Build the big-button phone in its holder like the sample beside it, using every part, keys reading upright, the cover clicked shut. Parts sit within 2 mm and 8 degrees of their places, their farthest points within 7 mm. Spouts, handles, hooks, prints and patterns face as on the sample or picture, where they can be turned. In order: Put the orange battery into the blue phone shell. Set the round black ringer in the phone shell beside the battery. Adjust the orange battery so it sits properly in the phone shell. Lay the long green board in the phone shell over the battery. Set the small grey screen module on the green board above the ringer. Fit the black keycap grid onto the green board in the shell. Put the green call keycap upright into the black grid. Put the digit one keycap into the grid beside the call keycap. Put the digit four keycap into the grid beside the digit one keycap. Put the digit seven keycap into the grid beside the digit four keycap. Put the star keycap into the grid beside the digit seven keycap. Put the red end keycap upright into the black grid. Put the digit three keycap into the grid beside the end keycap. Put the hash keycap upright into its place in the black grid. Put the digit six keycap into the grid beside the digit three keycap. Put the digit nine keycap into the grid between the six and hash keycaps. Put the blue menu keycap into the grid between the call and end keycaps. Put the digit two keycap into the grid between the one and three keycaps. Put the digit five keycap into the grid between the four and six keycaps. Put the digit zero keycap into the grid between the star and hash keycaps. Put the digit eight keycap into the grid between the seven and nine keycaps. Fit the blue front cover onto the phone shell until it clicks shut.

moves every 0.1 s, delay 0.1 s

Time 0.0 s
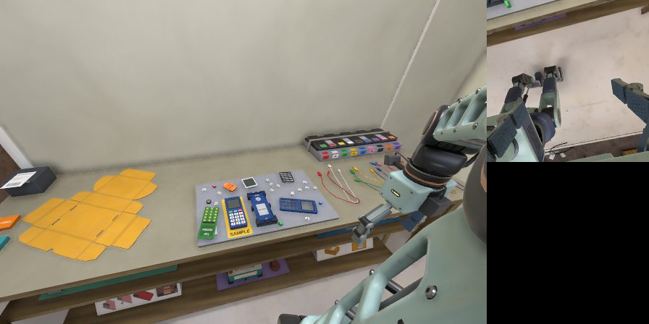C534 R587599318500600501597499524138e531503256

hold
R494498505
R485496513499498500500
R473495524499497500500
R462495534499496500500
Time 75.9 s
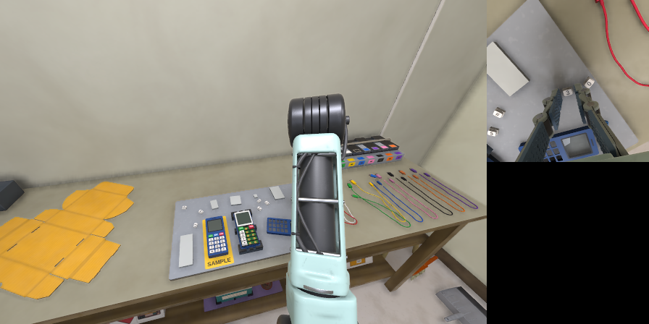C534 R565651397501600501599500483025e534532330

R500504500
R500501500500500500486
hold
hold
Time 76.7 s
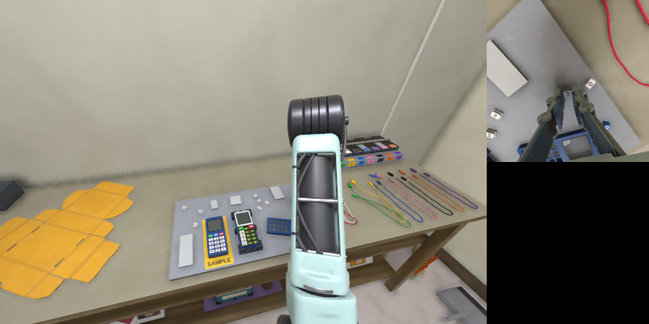C534 R564651396500600501599500483015e534532330

R465475476500493500500
R454479469499491500500
R449485466499490500500
R448490465499489501500
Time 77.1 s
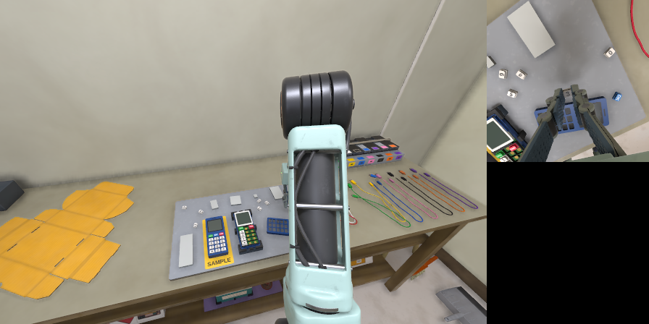C534 R551642387501600502600499493015e527521319

R448494464499489501500
R447498464499490500500
R448503466499490500500
R453507469499491501500
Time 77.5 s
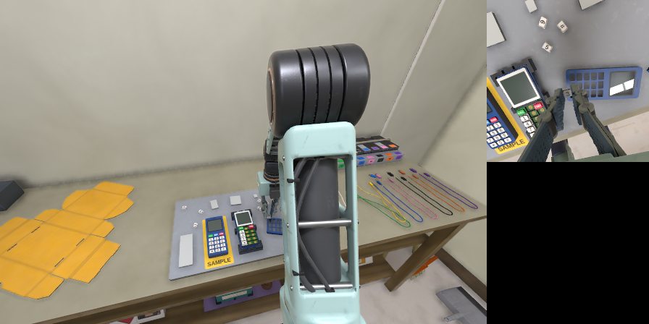C534 R525640370501600502599499511015e520513305

R465509476499493501500
R480508486500496501500
R491505494500498501500
R497502498
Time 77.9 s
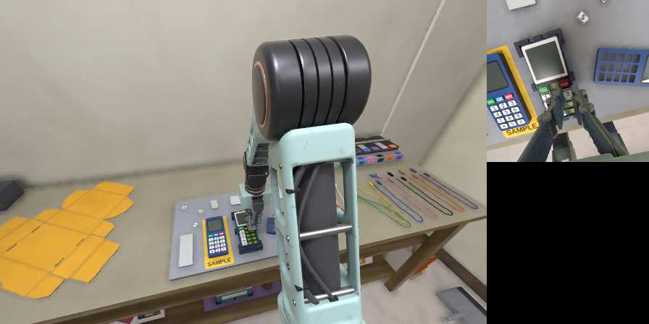C534 R511643362500600502598500520015e516511300

hold
hold
R501503501
R501506500
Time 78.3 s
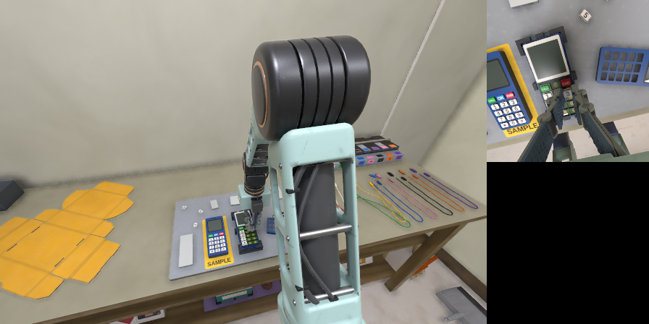C534 R511644361500600501598500520015e516511300

R500507500
R500507500
R500505500
R500502500500500500510
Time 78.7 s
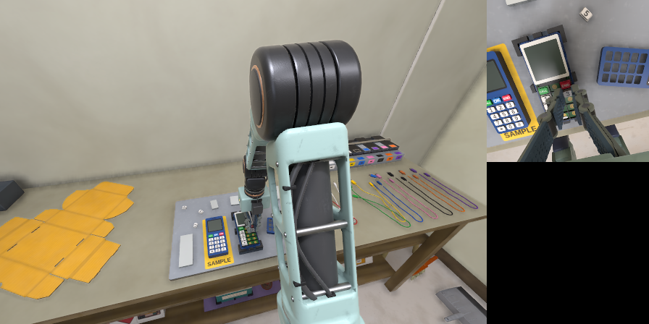C534 R511646362500600502598500520015e515512302

R500502500499500500505
hold
hold
R500499500
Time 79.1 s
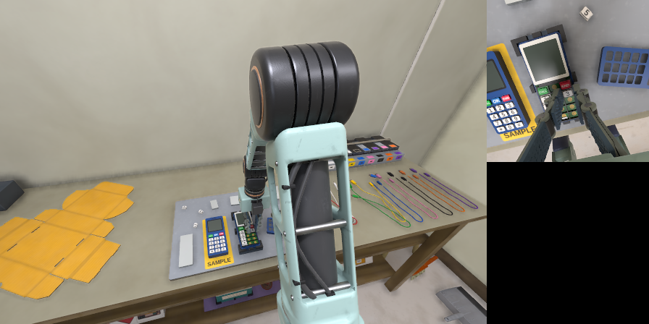C534 R511647361499600501598500520020e515512303

R500494500
R501488502500501499500
R504487510500508499500
R509491520500517500504
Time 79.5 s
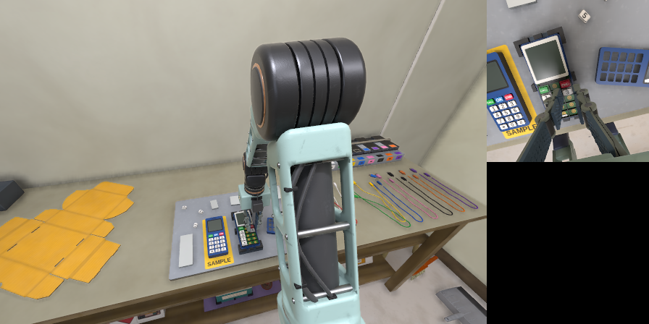C534 R511643362500600501598500518020e515511301

R516496533500529500500
R521500544500538500500
R523504549500542500500
R524508550501544500500
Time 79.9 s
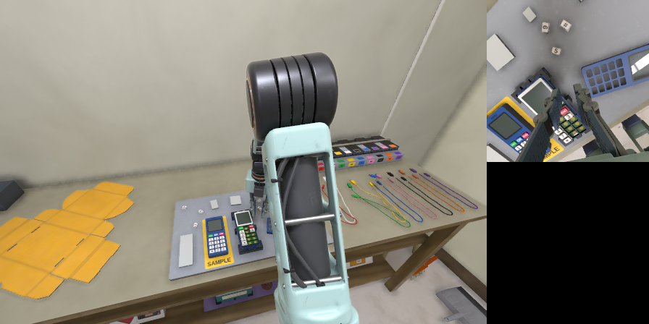C534 R519642378500600500596500472024e514515308

R524512548501543500500
R521514544501539500500
R516513533501529499500
R509510519501517499500
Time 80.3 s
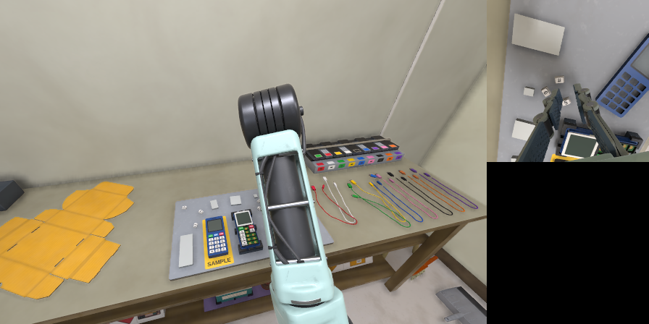C534 R529647397500600500562500422024e512528324

R504505508502508500500
hold
hold
hold
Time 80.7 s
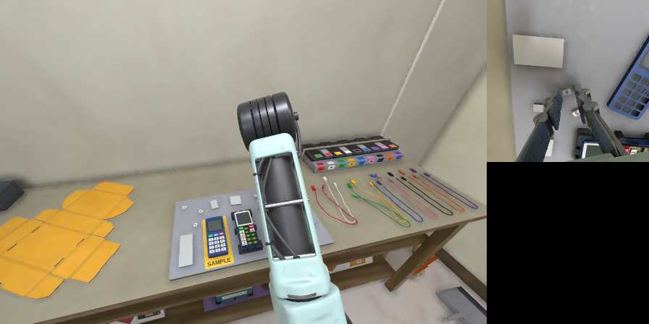C534 R531649400500600501553501415024e512532329

R499500500500500500500
hold
R500502500
R500506500
R500509500
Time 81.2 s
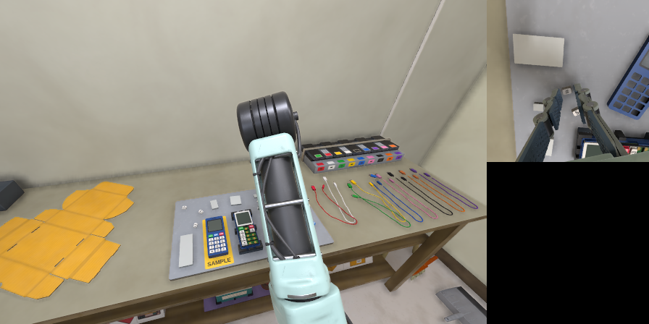C534 R530649401500600501553501415024e512532329

R500508500
R500505500
hold
R500500500500500500487
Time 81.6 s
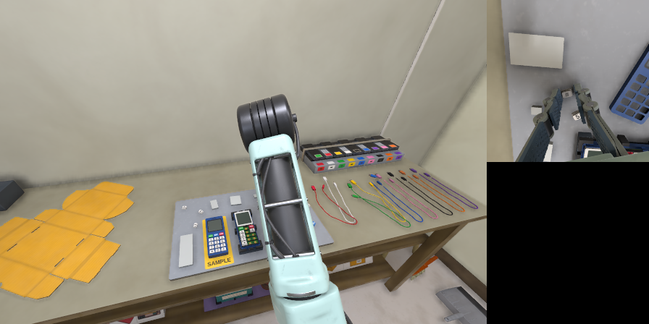C534 R530652401500600501553501415024e512533330

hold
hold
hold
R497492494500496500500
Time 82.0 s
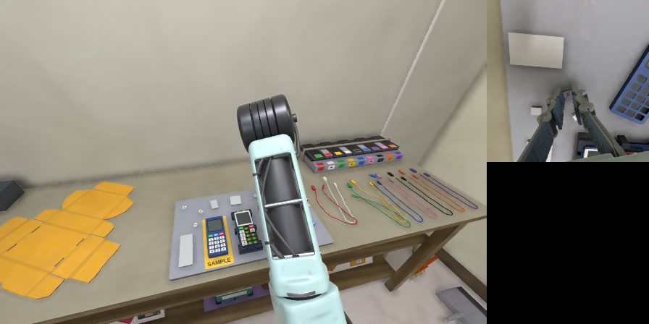C534 R530652401500600501553501415015e512533330

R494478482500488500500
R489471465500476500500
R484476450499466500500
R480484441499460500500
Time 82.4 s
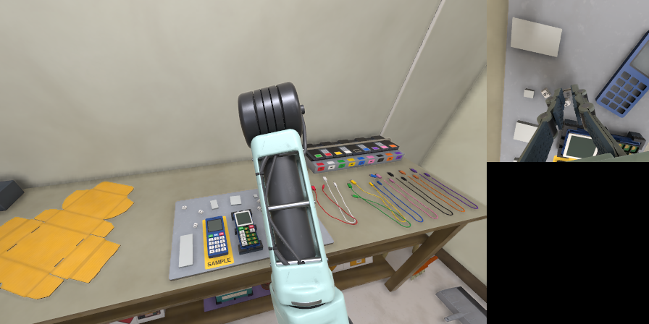C534 R528645393500600502569501427015e513525321

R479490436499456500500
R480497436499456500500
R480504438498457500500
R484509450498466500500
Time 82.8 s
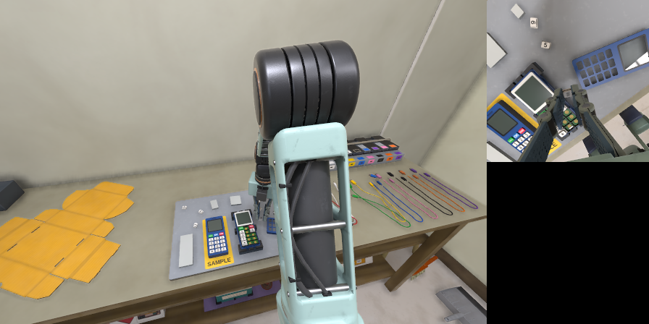C534 R519640366500600502598501482016e516511301

R489513466499477500500
R494511482499487500500
R498505493
hold
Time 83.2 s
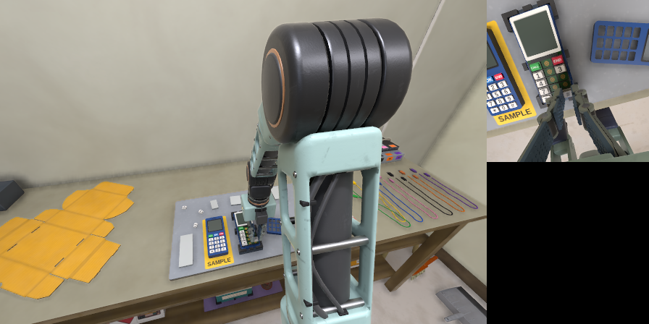C534 R513645351500600502598500520015e518508294

hold
hold
R500502501
R500504501
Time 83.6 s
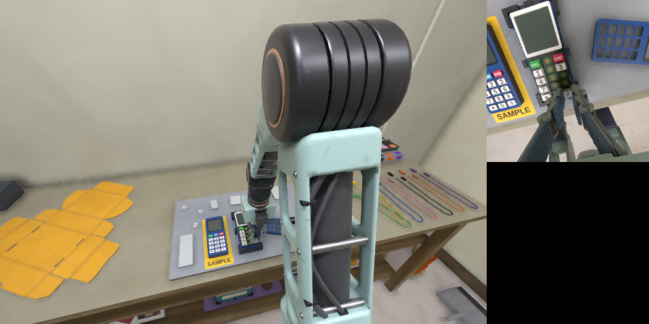C534 R513645350500600501598500520015e518508294

R500505501
R500504500
R500502500
R500501500500500500510
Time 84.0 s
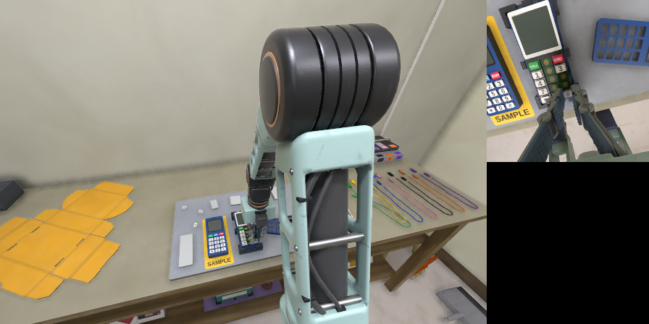C534 R513647350500600501598500520015e517509295

R500500500500500500505
hold
hold
R500499500
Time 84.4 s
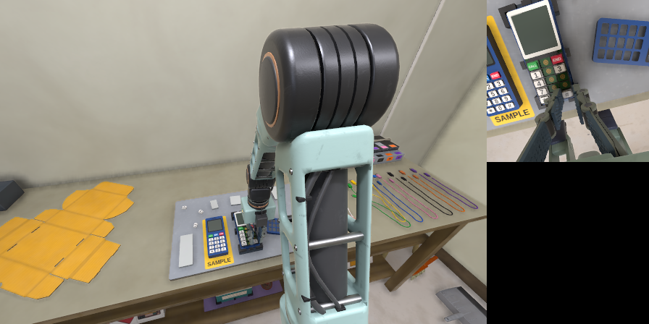C534 R513647350500600501598500520020e517509296

R500494502500502500500
R500489506500507500500
R502489517500521500500
R504491528500535500505
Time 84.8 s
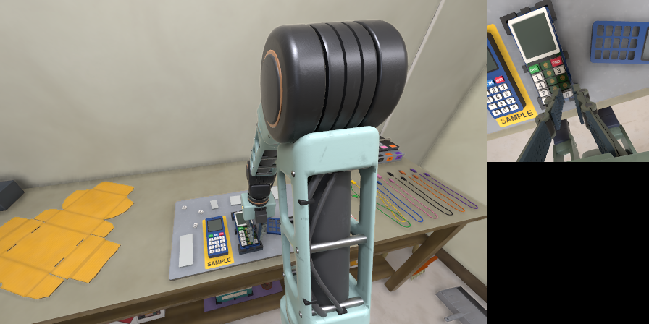C534 R513644352500600501599500512020e518508294

R505494536500544500500
R505495539500549500500
R506498540500551500500
R506500541501552499500e480517526
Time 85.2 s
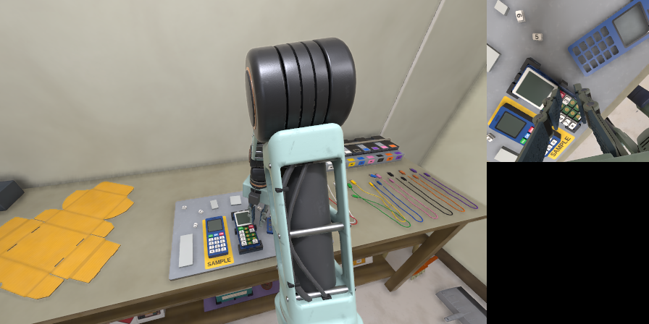C534 R516641368500600500585501447025e514512301

R506503541501552499500e479520527
R505505541501551500500e481523528
R507508541501551500500
R506511540501551500500
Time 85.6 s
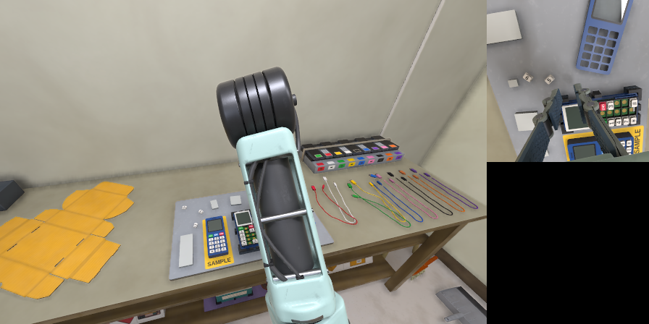C534 R519642385500600500523500403025e506520314

R505513539501550500500
R506513537501546500500
R505510526501534500500
R503507516501521500500
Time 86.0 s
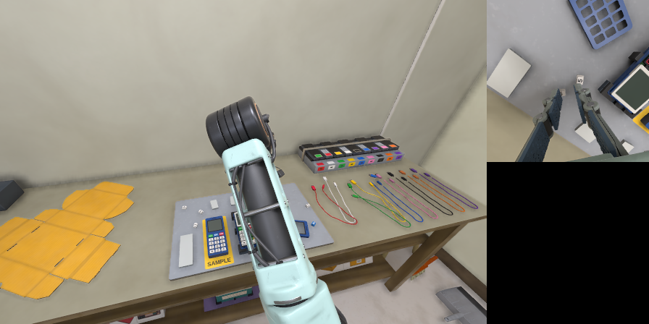C534 R521647401500600500455500411025e500534327

R501503507502510500500
hold
hold
hold
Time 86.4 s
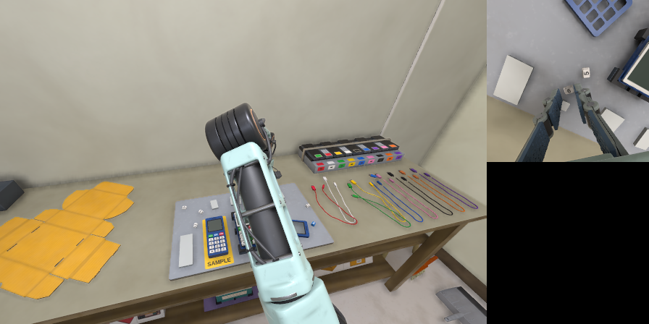C534 R522649404499600501443501418025e499538330

R499505500
R499509499499500500500
R500509499
R500506500
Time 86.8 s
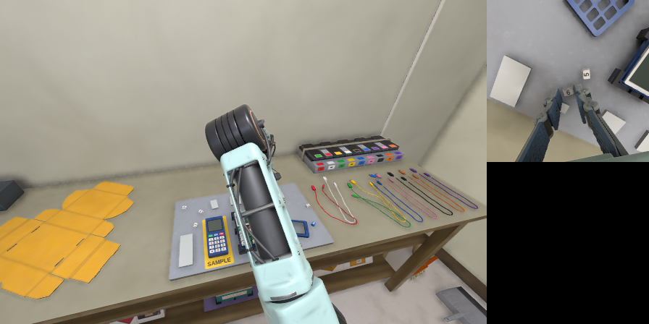C534 R521650404500600501443500418025e499538331

hold
R499502500500500500486
hold
R500500500
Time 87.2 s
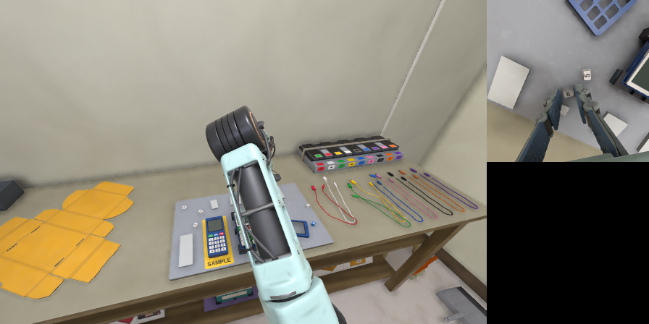C534 R521652404499600500443500418024e499539331

hold
hold
hold
R500499499500498500500
R498491494500491500500
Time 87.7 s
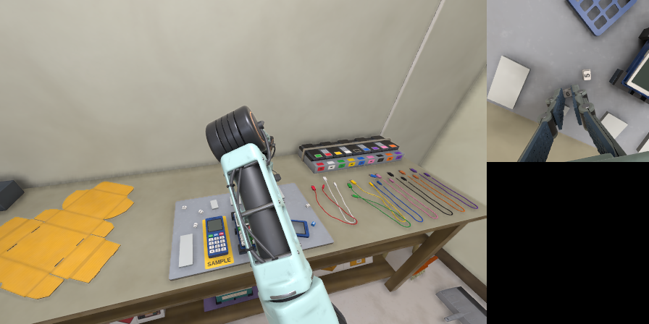C534 R521652404500600500443500418015e499539331

R497483487500481500500
R496480478500469500500
R495483472500459500500
R494486469499454500500
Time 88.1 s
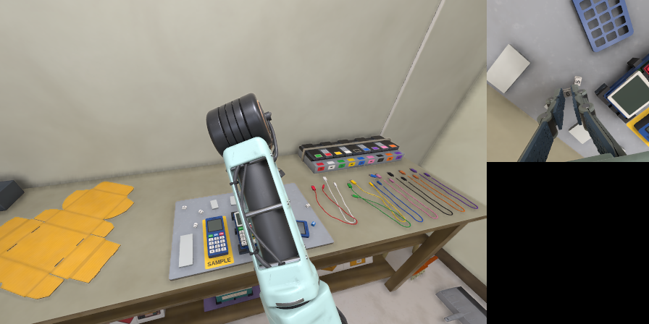C534 R520646397500600501476501403015e500532325

R494488468499453500500
R494491467499453500500
R493494467499453500500
R493496468499453500500
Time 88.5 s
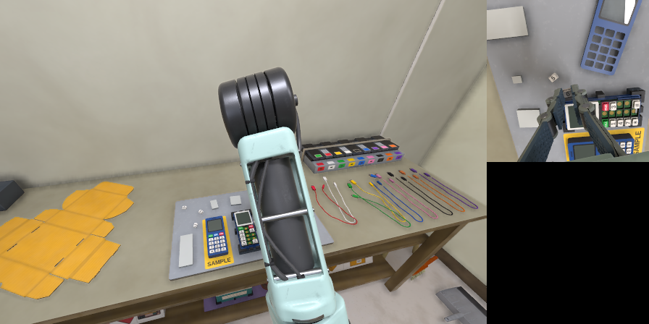C534 R517641383500600501545501411015e506520314

R494498468499453500500
R494500468499452500500
R494501468500453500500
R494504469500455500500
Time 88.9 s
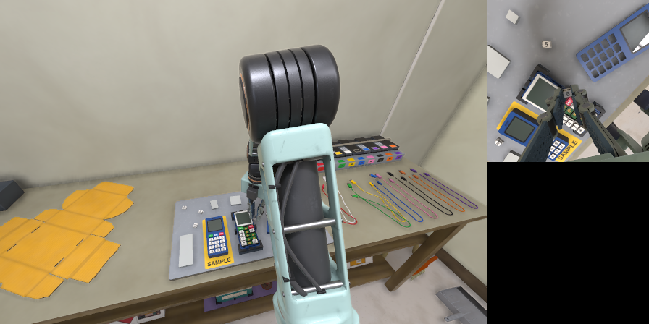C534 R514641369500600501592501462015e512513304

R494507471499457501500
R495507479499468500500
R498505488499481500500
R499503494499491500500
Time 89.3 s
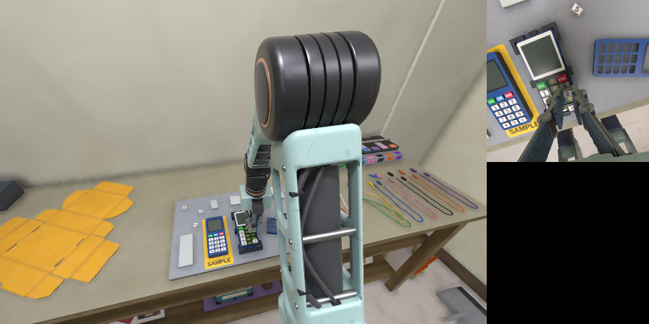C534 R512643359500600501599500513015e516510298

hold
hold
hold
R500503500
R500506500
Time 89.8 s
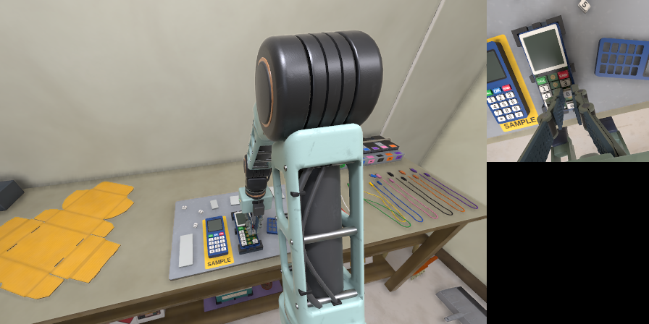C534 R511644358500600500598500521015e517510298

R500507500
R500506500
R500504500
R500502500501500499510
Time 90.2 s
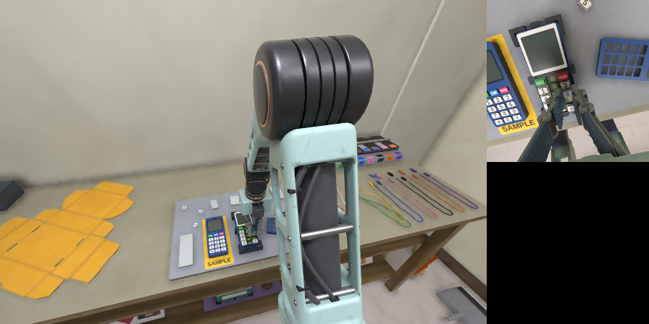C534 R511646358499600500598500520015e516511300

R500502500501500499505
R500501500500500500500
hold
R500499500
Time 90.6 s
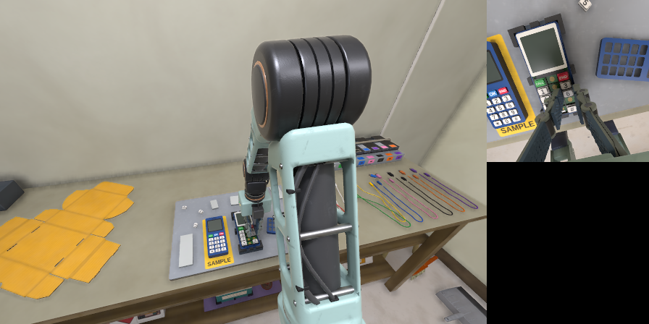C534 R511647358500600501598500520020e516511300

R500495500
R499490501500499500500
R492488504500491500500
R484490508500481500504
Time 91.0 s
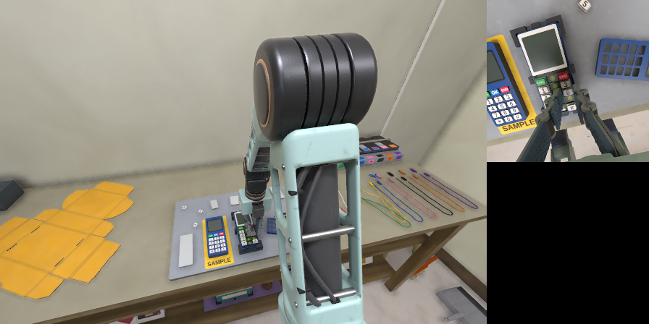C534 R511645358500600501598500521020e516510299

R475493515500469500500
R467495519500459500500
R463497521500454500500
R462499521500453500500
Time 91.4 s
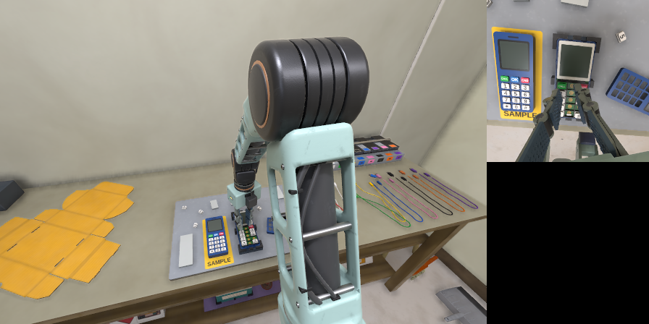C534 R503641363500600501584499554024e515511301

R462501521500453500500
R462502521500453501500e490514521
R462505521500453501500
R462508521500453501500
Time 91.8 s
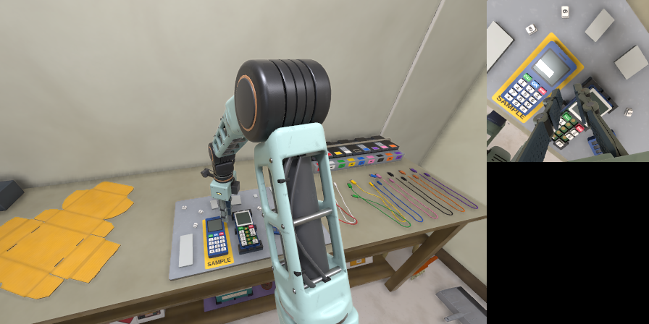C534 R485641373500600501520499598024e511517310

R463510521501453501500
R462511521501452501500
R464511519501455500500
R466511518501459501500
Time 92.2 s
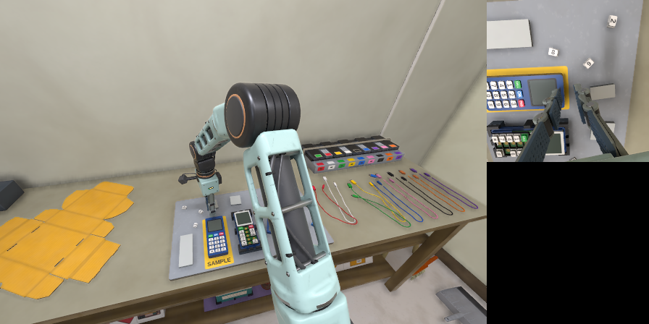C534 R470644382500600500459500591024e507526322

R475509514500469501500
R485506509500480501500
R493503504501491501500
hold
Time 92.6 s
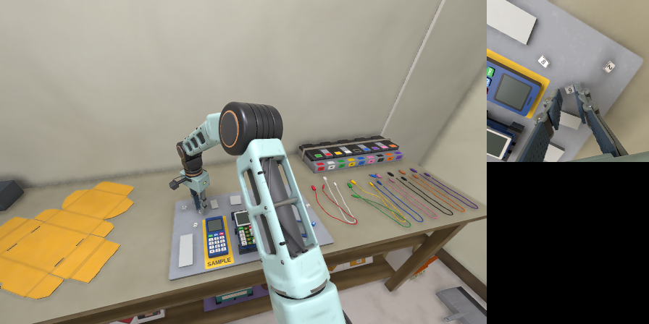C534 R458648389500600500418500557024e505535330

hold
R500500500500500500500
hold
hold
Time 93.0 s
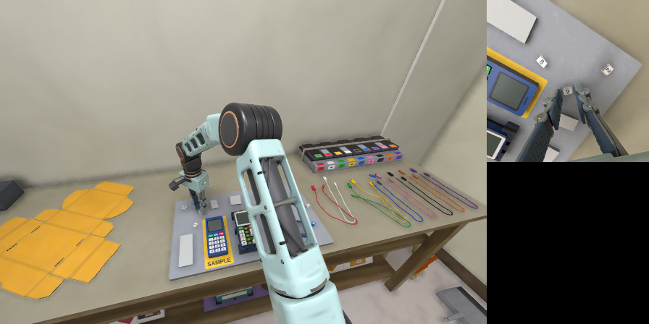C534 R457648389499600501415499553024e504535330

R501504500
R501508500
R501509500
R500506500
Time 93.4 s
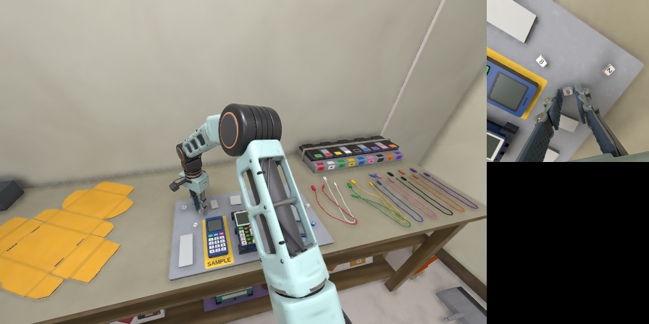C534 R457650390500600501415499553024e504536331

R500503500
R500501500501500500487
hold
hold
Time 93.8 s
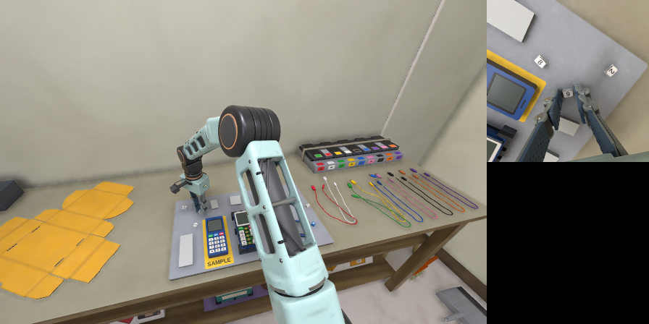C534 R457652390500600501415499553024e504537331

hold
R502499500499502500500
R508490496500509500500
R515482491500519500500
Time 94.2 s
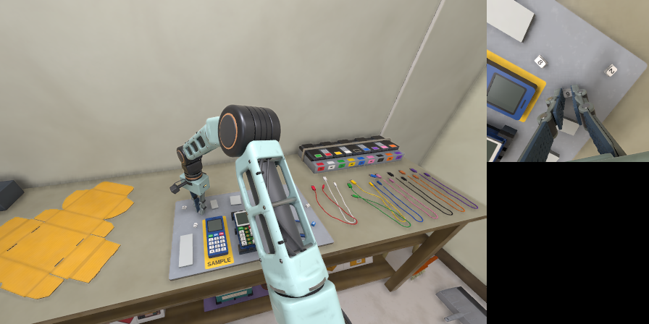C534 R457652389500600501416499554015e504536331

R525479484500531500500
R534481479499541500500
R538485477499545499500
R538488477499547499500
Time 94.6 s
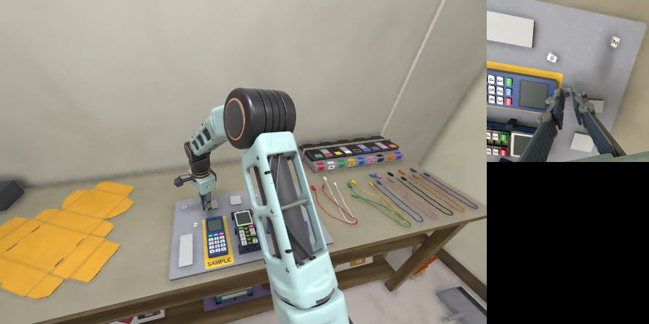C534 R466645384499600502440498580015e508526321

R538491477499547499500
R538494477500547500500
R539496476500547500500
R539498476499547499500
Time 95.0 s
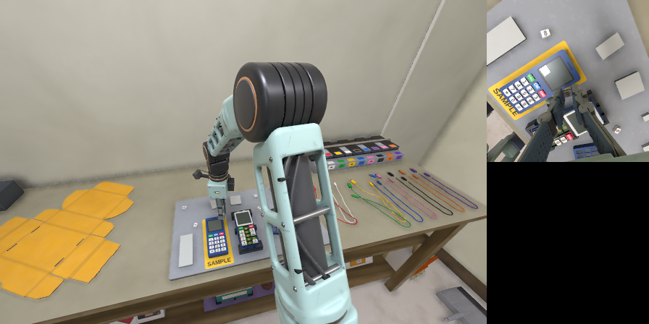C534 R482640374500600502506498600015e512516309

R538500477499546499500
R538503477499547500500
R536505477500545500500
R534508479500542499500
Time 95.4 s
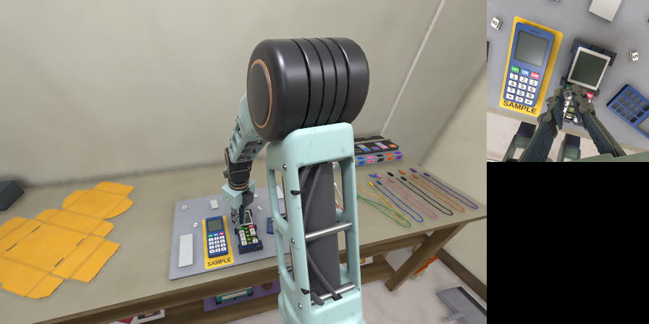C534 R501640362500600501576499565015e516510299

R525508484499531499500
R515506491499519500500
R507503496500509500500
hold
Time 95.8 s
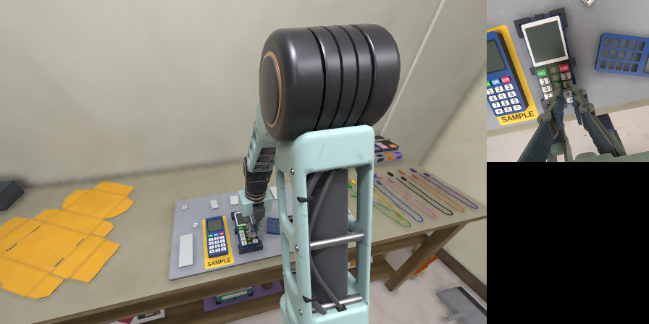C534 R511643355500600501597500525015e518509295

R500500500
hold
hold
R499503500
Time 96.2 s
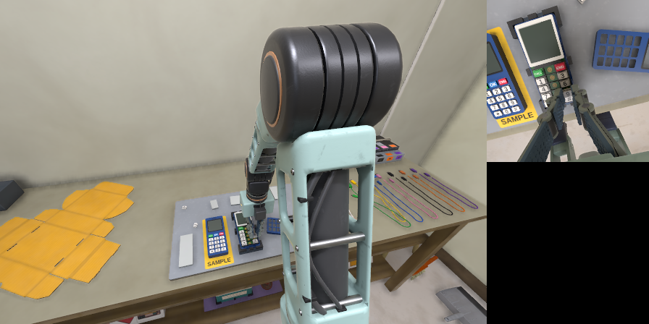C534 R512643354500600501598500520015e518509295

R499506500
R499508500
R500507500
R500504500
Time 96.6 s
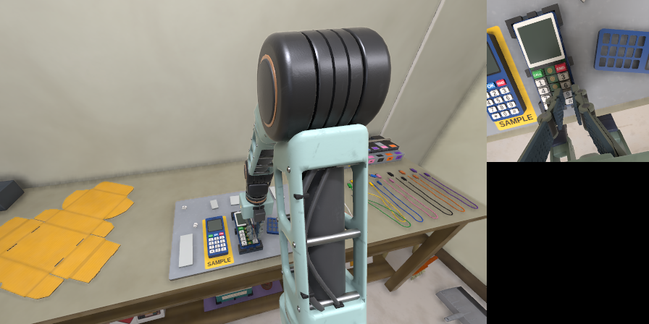C534 R512646354500600501598500520015e517509297

R500502500500500500510
R500502500500500500505
hold
hold
